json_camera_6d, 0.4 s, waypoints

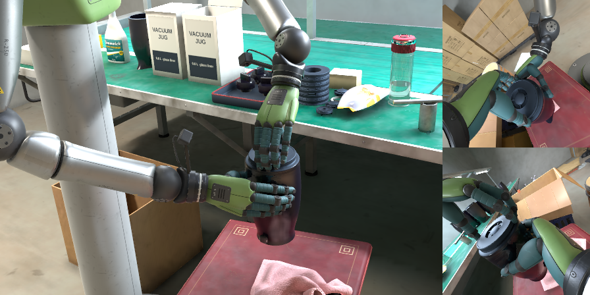R 99 74 1129, 74 -7 66, 65 27 -71, 96, tips 16 -13 123, 19 110 122, 3 109 124, -14 106 122, -28 100 104. L 105 11 1103, 11 89 43, 47 -43 77, 91, tips 16 9 124, 21 -98 126, 3 -97 125, -12 -91 121, -28 -93 108. Camera 1244, -7 -90 -42
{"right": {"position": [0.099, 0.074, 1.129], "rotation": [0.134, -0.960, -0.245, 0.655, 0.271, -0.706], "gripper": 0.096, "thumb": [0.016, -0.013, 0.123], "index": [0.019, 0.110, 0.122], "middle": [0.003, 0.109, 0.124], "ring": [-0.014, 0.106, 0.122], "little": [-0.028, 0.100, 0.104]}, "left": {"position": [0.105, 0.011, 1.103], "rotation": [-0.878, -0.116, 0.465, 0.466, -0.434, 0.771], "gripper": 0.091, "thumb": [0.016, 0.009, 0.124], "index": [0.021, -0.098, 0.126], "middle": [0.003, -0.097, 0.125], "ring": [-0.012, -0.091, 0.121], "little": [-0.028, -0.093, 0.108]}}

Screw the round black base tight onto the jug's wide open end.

{"right": {"position": [0.098, 0.074, 1.126], "rotation": [0.130, -0.962, -0.242, 0.657, 0.266, -0.705], "gripper": 0.093, "thumb": [0.014, 0.016, 0.125], "index": [0.020, 0.084, 0.129], "middle": [0.004, 0.098, 0.125], "ring": [-0.011, 0.096, 0.125], "little": [-0.028, 0.100, 0.104]}, "left": {"position": [0.105, 0.012, 1.107], "rotation": [-0.362, -0.359, 0.860, 0.925, -0.252, 0.283], "gripper": 0.076, "thumb": [0.013, -0.009, 0.127], "index": [0.020, -0.084, 0.127], "middle": [0.004, -0.088, 0.125], "ring": [-0.012, -0.089, 0.122], "little": [-0.028, -0.093, 0.108]}}
